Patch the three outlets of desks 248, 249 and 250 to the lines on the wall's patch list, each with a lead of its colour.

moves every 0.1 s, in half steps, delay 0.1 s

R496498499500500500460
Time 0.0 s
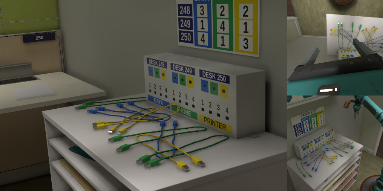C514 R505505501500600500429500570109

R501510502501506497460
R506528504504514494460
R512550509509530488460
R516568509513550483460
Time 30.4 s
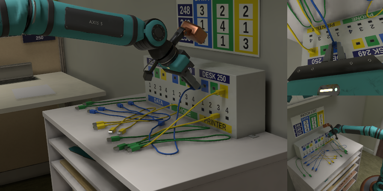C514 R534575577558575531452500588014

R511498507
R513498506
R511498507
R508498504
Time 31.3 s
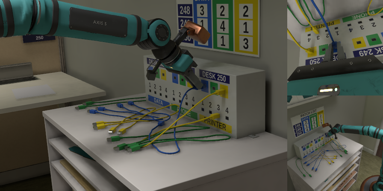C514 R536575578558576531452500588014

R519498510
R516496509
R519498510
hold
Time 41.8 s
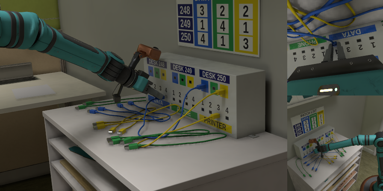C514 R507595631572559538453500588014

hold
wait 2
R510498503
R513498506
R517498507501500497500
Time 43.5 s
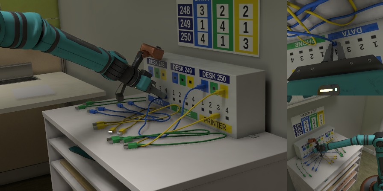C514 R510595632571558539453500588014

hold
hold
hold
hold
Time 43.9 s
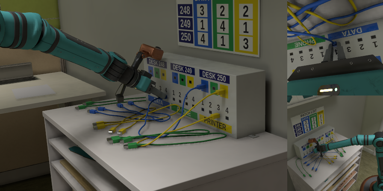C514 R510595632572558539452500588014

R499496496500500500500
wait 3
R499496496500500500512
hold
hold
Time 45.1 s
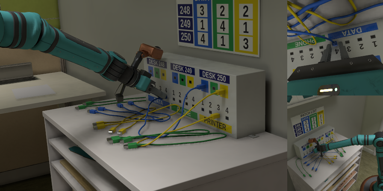C514 R508593632572558539452500588026

R425424493499474503500
R431436504499462503500
R443456514499454503500
R457474522499450503506
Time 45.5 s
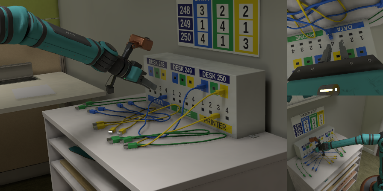C514 R497583631564559549439500579026

R463484526501450502500
R468490529501452502500
R471494532500454500500
R474498533500454500500
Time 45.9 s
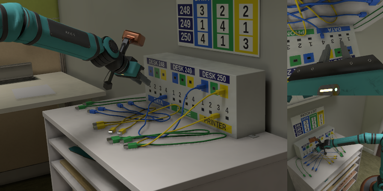C514 R493582635551560562423500564032

R472502535500454500500
R472506540500452500500
R471506542500450500500
R467512550498444501500
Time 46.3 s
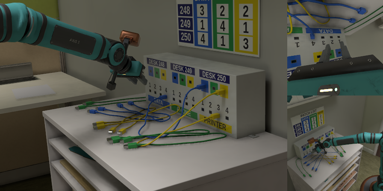C514 R488583641533561572409500541032

R463516558499432503500
R460526566499424503500
R461532567501418502500
R462544567500424500500
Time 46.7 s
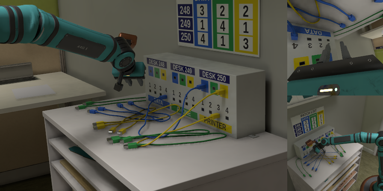C514 R484586649510562578401500513032

R469554560500438500500
R474562552500456500500
R482560538
R487546524
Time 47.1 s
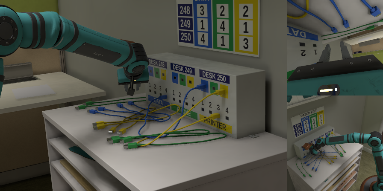C514 R479594658486562577402500481032

hold
hold
hold
hold
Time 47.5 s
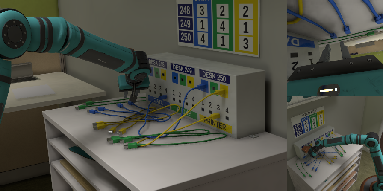C514 R478599661483562576402500478032

hold
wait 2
R499514503
R498530505500498500500
R499542509
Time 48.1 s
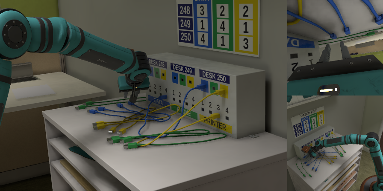C514 R478601661483562576402500478032

R499542509500496500500
R499530504
R499516503
hold
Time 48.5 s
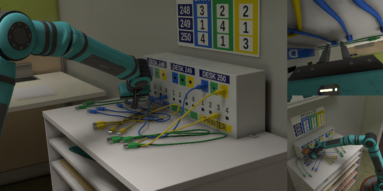C514 R478607662481562576403500476032

hold
hold
R499498498500500500469
hold
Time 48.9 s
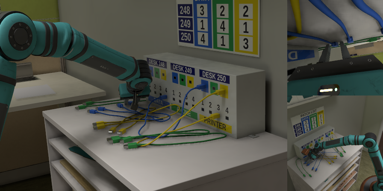C514 R478607663481562576403500476017

hold
hold
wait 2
R502472493
R502444487500504500500
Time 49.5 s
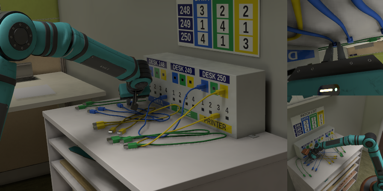C514 R478607662481562576403500476014

R502416476500522500500
R502402470500546500500
R499414468500566500500
R500432470502578499500
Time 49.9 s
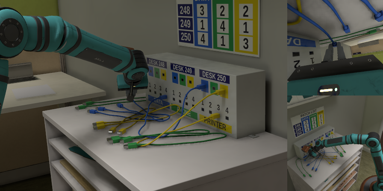C514 R478593658498563578400499498014

R497454475502574499500
R500470481503564497500
R498480484503552497500
R500484487503546497500
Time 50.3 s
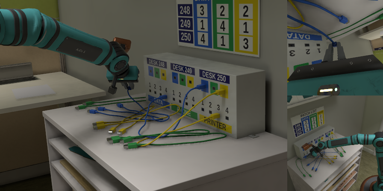C514 R478589656522562575404500528014

R500488487502542499500
R500490489502542499500
R500490489502540499500
R502494489502540499500
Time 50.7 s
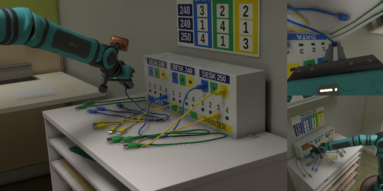C514 R478588654539562568413500550014

R503494490502540499500
R505496490502542499500
R507498491501550497500
R512500491501558497500
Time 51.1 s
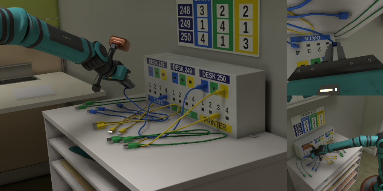C514 R479588653551562560424500565014

R524506496503562497500
R541518507503558497500
R554528514503548497500
R559534521501532497500
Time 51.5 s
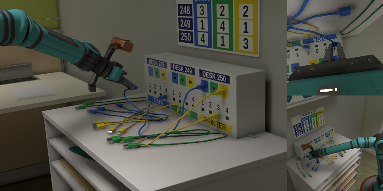C514 R483591654567561543446500584014

R550528520
R534516511
hold
hold
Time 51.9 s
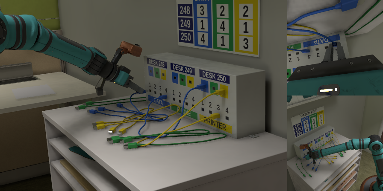C514 R490595656570560538453500588014

hold
R499498498
hold
R500498500
R504498501
R510498503
R512498504
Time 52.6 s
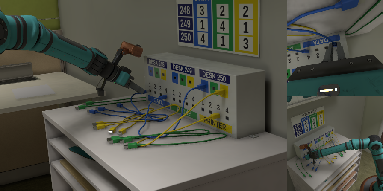C514 R490595657570560538453500588014

R515498505
R513498506
R512496504
hold
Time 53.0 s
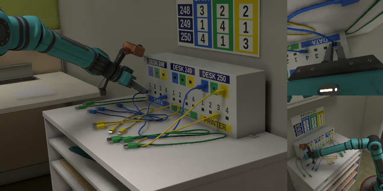C514 R492595658570560538453500588014

hold
R506498500500500500500
hold
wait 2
R510498503
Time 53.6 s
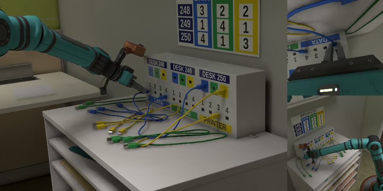C514 R492595658570561538453500588014

R513498506501500497500
R517498507
R518498508503500497500
R518498508
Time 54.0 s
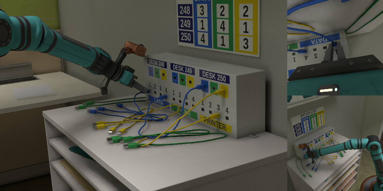C514 R493595658570560537453500588014

R520498510
hold
hold
hold
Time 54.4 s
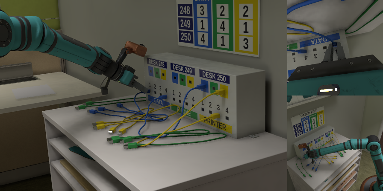C514 R494595659570561537453500588014

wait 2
R504498501
R499498496502498499500
R496498495
hold
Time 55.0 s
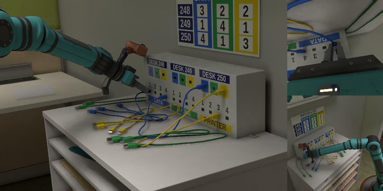C514 R494595659570560538453500588014

R499498496500500500500
R499498496
hold
hold
R499496498500500500500
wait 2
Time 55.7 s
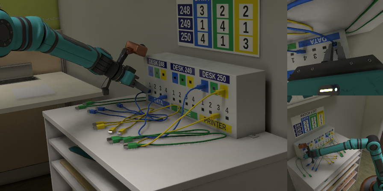C514 R494595659571560538453500588014

hold
R499496496500500500512
hold
R499496496
hold
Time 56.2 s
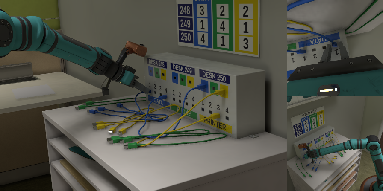C514 R494595659571560538453500588026

R496490495
R483474487
R465454479500494500500
R444432469499482503500
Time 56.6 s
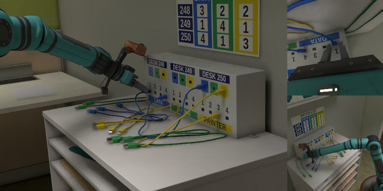C514 R492593658570560538452500588026

R435426466498468505500
R439438471495454508500
R449454478495444508500
R463474486493440509500
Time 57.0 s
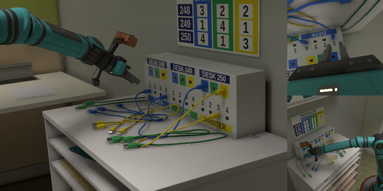C514 R482583654558564551433500575026

R473484489494440506500
R476490492494440506500
R478494493493442505500
R479498495493440505500
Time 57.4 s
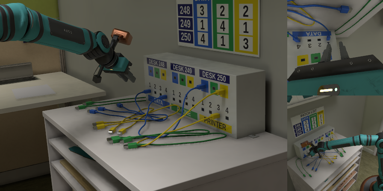C514 R479582652538568563414501551026

R480502497493440505500
R478506497491434505500
R476510498489426504500
R474516499489418504500
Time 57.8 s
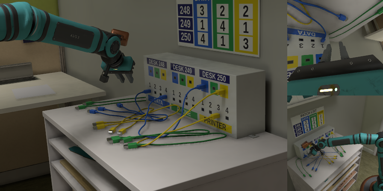C514 R476583652518571568403501525026

R472522499488412502500
R473528501487412500500
R475532501487412500500
R476542504489422498500
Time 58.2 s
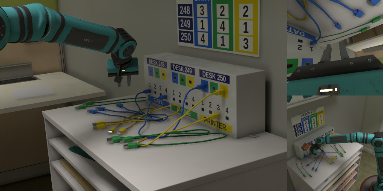C514 R472588653485576563403501476026

R477556506489434500500
R479562507493454498500
R484560510
R488546509
